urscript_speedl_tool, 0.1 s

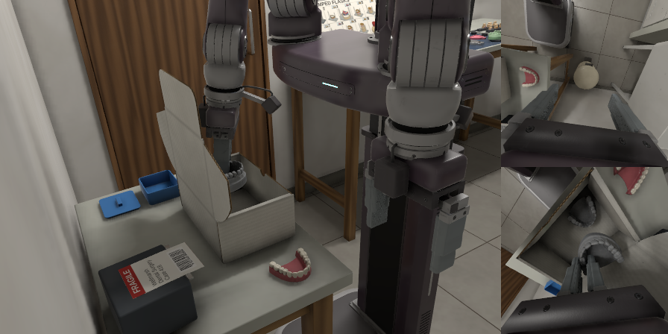R -84 351 702, -14 99 1, -8 0 -100, 15. L 167 324 410, 0 100 0, 46 0 -89, 94. Base. Camera 1346, -4 46 89, 100 8 0

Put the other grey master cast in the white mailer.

speedl(in_tool([0.002, 0.017, 0.142, 0.00, 0.03, 0.18]), a=5) # right
rq_move(230) # right
speedl(in_tool([0.000, 0.000, 0.000, 0.00, 0.00, 0.00]), a=5) # left
rq_move(0) # left
set_base([0.000, 0.000, 0.00])
